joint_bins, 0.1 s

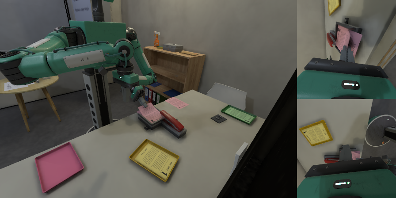R joints 78 46 -71 100 83 -101 141, 601 -255 1070, -1 0 -100, -100 -1 1, 0. L joints 30 12 -68 111 -17 -81 -29, 545 -61 920, 83 -15 -54, -53 10 -84, 2. Torso joints 708. Base. Camera 1003 -591 1361, -55 68 -49, 76 65 4

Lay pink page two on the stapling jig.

128 128 128 128 128 128 128 1 128 128 128 128 128 128 128 32 128 128 128 128
